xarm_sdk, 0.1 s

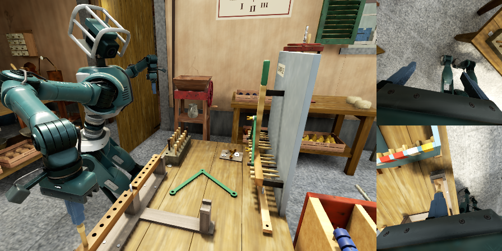R 49 -725 204, 0 -1 -100, -88 47 0, 0. L 298 279 294, 0 0 -100, 0 -100 0, 110. Base. Camera 223 -1120 571, 21 91 -37, 97 -23 -1
right.set_servo_cartesian([48.9, -725.1, 204.5, 180.0, -0.3, -118.2])
right.set_gripper_position(0)
left.set_servo_cartesian([298.2, 279.5, 294.2, 180.0, 0.2, 0.1])
left.set_gripper_position(850)
base.move(0.0, 0.0, 0.0)

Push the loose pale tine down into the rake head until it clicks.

right.set_servo_cartesian([48.9, -725.1, 198.5, 180.1, -0.3, -118.2])
base.move(-0.2, -0.1, 0.0)
